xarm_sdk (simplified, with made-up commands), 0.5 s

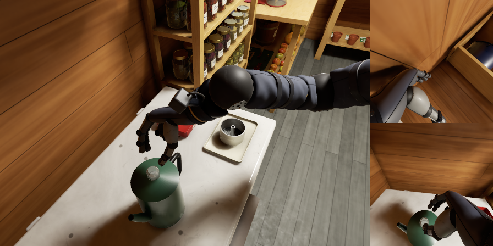R 548 -30 252, 13 51 -85, 97 -25 0, 38, tips 15 20 124, 24 73 125, 6 74 125, -10 40 66, -21 39 59. L 456 344 410, 76 -63 12, -59 -76 -26, 96, tips 15 12 123, 21 -106 124, 4 -106 125, -13 -107 122, -28 -104 102. Camera 335 173 649, 36 -58 -74, -88 -47 -6
right.set_servo_cartesian([547.7, -30.2, 251.9, -179.7, -31.7, 75.6])
right.set_gripper_position(340)
right.move_thumb(15.2, 20.3, 124.1)
right.move_index(23.6, 73.3, 125.3)
right.move_middle(6.0, 74.0, 125.0)
right.move_ring(-10.0, 40.1, 66.1)
right.move_little(-21.0, 39.2, 59.5)
left.set_servo_cartesian([455.6, 344.5, 410.0, -64.5, -73.3, -154.2])
left.set_gripper_position(850)
left.move_thumb(15.0, 12.0, 123.1)
left.move_index(21.1, -105.6, 124.2)
left.move_middle(4.0, -106.2, 125.3)
left.move_ring(-12.6, -106.9, 121.5)
left.move_little(-28.1, -104.4, 102.2)

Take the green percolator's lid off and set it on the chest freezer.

right.set_servo_cartesian([550.5, -16.3, 235.9, -179.7, -31.3, 75.5])
right.set_gripper_position(353)
right.move_thumb(15.0, 19.9, 124.4)
right.move_index(23.6, 73.9, 125.3)
right.move_middle(5.9, 74.7, 125.0)
right.move_ring(-10.3, 40.1, 66.6)
right.move_little(-21.4, 39.3, 59.5)
left.set_servo_cartesian([455.4, 344.0, 410.5, -64.6, -73.3, -154.2])
